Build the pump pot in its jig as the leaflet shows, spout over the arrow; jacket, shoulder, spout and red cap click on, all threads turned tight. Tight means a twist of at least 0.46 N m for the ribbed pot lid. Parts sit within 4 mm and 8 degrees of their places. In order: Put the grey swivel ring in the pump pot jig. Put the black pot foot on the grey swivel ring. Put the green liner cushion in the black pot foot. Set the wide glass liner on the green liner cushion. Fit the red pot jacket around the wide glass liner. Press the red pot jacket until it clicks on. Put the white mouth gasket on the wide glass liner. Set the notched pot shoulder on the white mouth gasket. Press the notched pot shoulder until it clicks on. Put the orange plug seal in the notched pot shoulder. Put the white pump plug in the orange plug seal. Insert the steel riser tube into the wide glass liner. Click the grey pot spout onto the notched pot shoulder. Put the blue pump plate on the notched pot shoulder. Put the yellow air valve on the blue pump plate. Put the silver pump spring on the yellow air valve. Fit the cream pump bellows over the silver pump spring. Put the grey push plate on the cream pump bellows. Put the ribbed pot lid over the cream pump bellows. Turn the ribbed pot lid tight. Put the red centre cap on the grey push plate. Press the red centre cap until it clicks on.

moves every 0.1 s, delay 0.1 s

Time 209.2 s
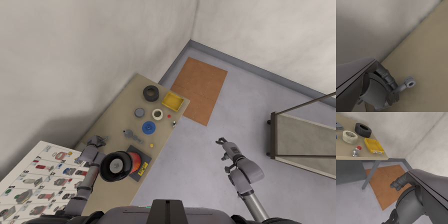C570 R582687256495600495492504600089t515494624i525596627m505600625r489540566l473538560e600619154 L371721272504600503566500425007t515465624i521443626m505442625r488457556l472460551e402637181

R479490536489511510500t500511500m500489500 L496465531502508500500
R479489537489512510500t500511500i500496499m500489500 L497469543503511500500
R480490537489512510500t500511500i499493500m500489500 L499471549504512499500
R480490537488512510500t500511500i499491500m500489500 L500470549504512499500
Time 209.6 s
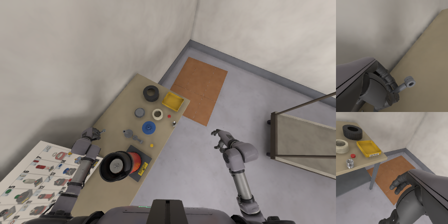C570 R572682271479596482507519598066t515507624i524590626m505586625r489540566l473538559e586639171 L369707286505600506556503417007t515465624i521443626m505442625r488457556l472460551e393633184

R480490536488512510500t500511500i499490500m500489500 L502469548504513500500
R480490535489512510500t500509500i499490500m500495500 L504468547504513500500
R480491535489511510500t500502500i499490500m500495500 L507468546505513500500
R481491534489511509500t500502500i500495500m500497500 L509468544505514500500
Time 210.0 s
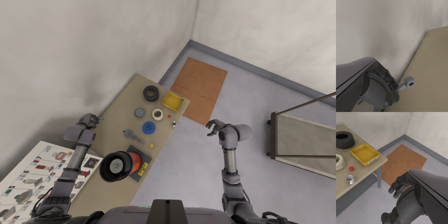C570 R563678286461588472520538591042t515519625i523578626m505575625r489540566l473538559e573650196 L371694307507599511540508408007t515465624i521443626m505442625r488457556l472460551e389633197

R481491534489511509500t500499500m500499500 L511468543505514501500
R480491535489512510500t500508499i500496499m500496499r500500499l500500499 L514466542505514501500
R480491535489512510500t500501500i500498500m500499500r500501500l500500501 L518466541505515501500
R481491534489511509500t500503500i500497500m500498500l500500501 L520466539505515501500
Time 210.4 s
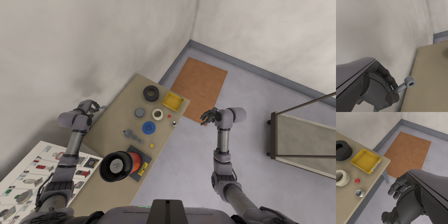C570 R553674300443575466527556579035t515522624i523572625m505572625r489540566l473538559e564651218 L376680325509598517519515403007t515465624i521443626m505442625r488457556l472460551e389633211

R480491534489512510500t500498500i500501500m500501500r500500501l500500501 L523466537505515501500
R480491534489512510500m500501500 L526467536505515501500
R481492533490512510500l500500499 L530468533504516502500
R480492534490512509500 L532467531504516502500
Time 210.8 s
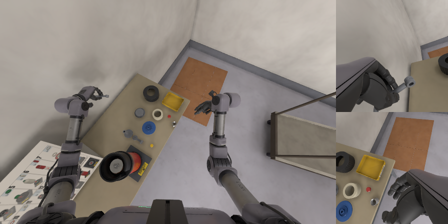C570 R544669315427560466530572563036t515522624i523572625m505572625r489540567l473538560e559647236 L387665342511597522497522403007t515465624i521443626m505442625r488457556l472460551e392633226

R480492534489512509500 L535468528505516502500
R480491533489512510500 L538469526505516502500
R480491533490512510500 L541471524504517503500
R480492533490512510500 L544473522504518503500
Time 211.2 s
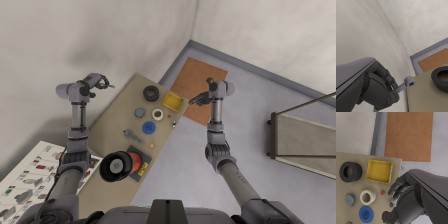C570 R535665329414543471528585544036t515521624i523573625m505572625r489540567l473538559e556640250 L402652354513596525473528408007t515465624i521443626m505442625r488457556l472460551e400633241

R479492533489512510500 L546475519504518503500
R479492532489512510500 L548477516503517504500
R479491533489512509500 L551480514502518504500t503487496
R478491532490512509500 L553483512502519504500
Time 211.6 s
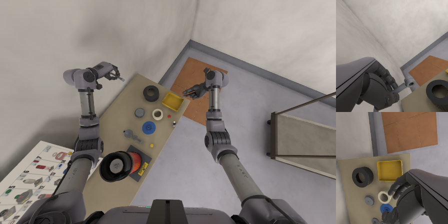C570 R525661344405525482520595525036t515521624i523573625m505572625r489540567l473538559e555630262 L423641362514595526448530420007t515465624i521443626m505442625r488457556l472460551e412631255

R474495525492510507500 L552487509502518504500
R467499516494507505500 L554491505502519504500
R467501507497504503500 L556495504501519504500
R474503501 L555499503500519504500
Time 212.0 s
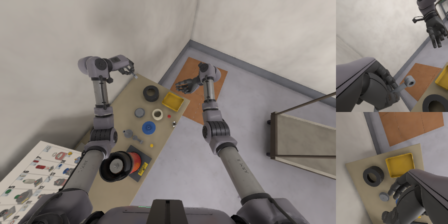C570 R513658354401514491513598512036t515521624i523573625m505572625r489540567l473538559e550621272 L445636365515596525426528439007t516465624i521443626m505443625r488457556l472460551e428628266

R486503499 L555505500500519504500
R495501499 L553511498500519505500
L552518498499519505500
L551524497498519504500
